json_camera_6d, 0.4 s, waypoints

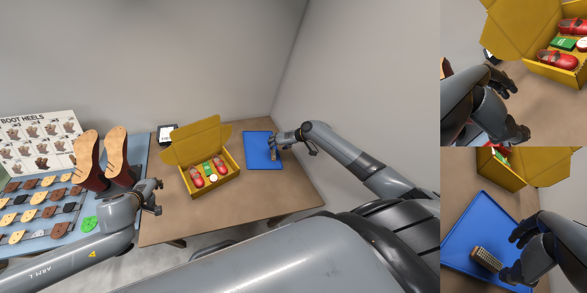R 309 3 786, 6 36 93, -98 -15 13, 46, tips 17 15 124, 26 78 125, 6 78 125, -15 78 122. L -249 197 578, -1 62 78, 9 78 -62, 62, tips 17 -8 123, 27 -86 124, 6 -86 125, -16 -87 121. Base. Head -17 52. Camera 713, 0 -62 -78
{"right": {"position": [0.309, 0.003, 0.786], "rotation": [-0.188, 0.920, -0.345, -0.980, -0.153, 0.127], "gripper": 0.046, "thumb": [0.017, 0.015, 0.124], "index": [0.026, 0.078, 0.125], "middle": [0.006, 0.078, 0.125], "ring": [-0.015, 0.078, 0.122]}, "left": {"position": [-0.249, 0.197, 0.578], "rotation": [0.996, -0.069, 0.063, 0.093, 0.781, -0.618], "gripper": 0.062, "thumb": [0.017, -0.008, 0.123], "index": [0.027, -0.086, 0.124], "middle": [0.006, -0.086, 0.125], "ring": [-0.016, -0.087, 0.121]}, "base": [0.000, 0.000, 0.000], "head": [-0.301, 0.902]}

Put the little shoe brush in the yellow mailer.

{"right": {"position": [0.301, 0.048, 0.843], "rotation": [-0.152, 0.928, -0.342, -0.987, -0.123, 0.103], "gripper": 0.044, "thumb": [0.017, 0.015, 0.124], "index": [0.026, 0.076, 0.125], "middle": [0.006, 0.077, 0.125], "ring": [-0.015, 0.077, 0.121]}, "left": {"position": [-0.249, 0.197, 0.578], "rotation": [0.996, -0.069, 0.063, 0.093, 0.781, -0.618], "gripper": 0.062, "thumb": [0.017, -0.008, 0.123], "index": [0.027, -0.086, 0.124], "middle": [0.006, -0.086, 0.125], "ring": [-0.016, -0.087, 0.121]}, "base": [0.000, 0.000, 0.000], "head": [-0.298, 0.900]}
